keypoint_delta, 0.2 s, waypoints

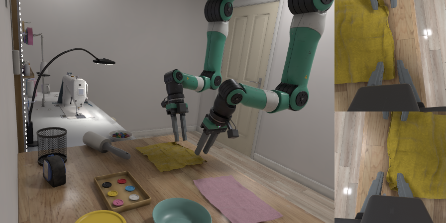R 83 315 885, 20 92 -33, -86 0 -51, 26. L 151 315 773, -20 92 33, 86 0 51, 26. Base. Camera 352, 2 23 97, 100 -9 0

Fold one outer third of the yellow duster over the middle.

R503523501499501499499501499 L503523501498500501499499500 B500500500
